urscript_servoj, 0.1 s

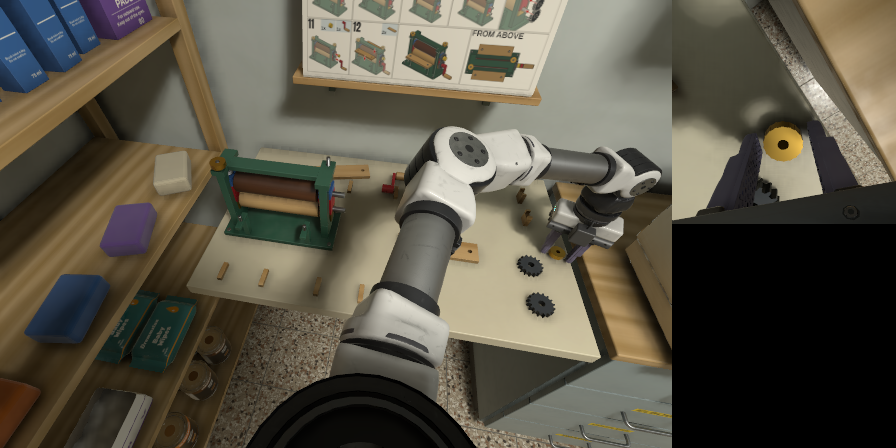R joints 6 96 109 67 77 75 -50, 746 -386 15, 0 0 -100, -34 -94 0, 40. Torso joints 677. Base. Head 10 50. Camera 246 14 605, 64 12 -76, 18 -98 0
servoj([0.0993, 1.6695, 1.8952, 1.1671, 1.3421, 1.3162, -0.8713])
rq_move(163)
set_torso([0.677])
set_base([0.000, 0.000, 0.0000])
set_head([0.1827, 0.8683])

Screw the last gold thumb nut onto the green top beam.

servoj([0.0963, 1.6700, 1.8957, 1.1712, 1.3426, 1.3152, -0.8724])
rq_move(255)
set_base([0.000, 0.000, 0.0001])
set_head([0.1807, 0.8681])
